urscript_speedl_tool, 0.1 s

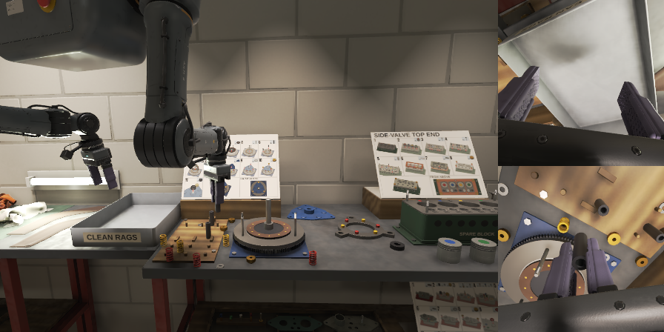R -112 270 884, -1 100 0, -60 -1 80, 17. L -505 212 915, 12 98 15, -80 0 60, 94. Base. Camera 419, 0 18 98, 100 2 0

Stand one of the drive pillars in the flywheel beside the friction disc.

speedl(in_tool([-0.103, -0.176, -0.079, 0.00, 0.00, 0.00]), a=5) # right
rq_move(254) # right
speedl(in_tool([0.000, 0.000, 0.000, 0.00, 0.00, 0.00]), a=5) # left
rq_move(0) # left
set_base([0.000, 0.000, 0.00])
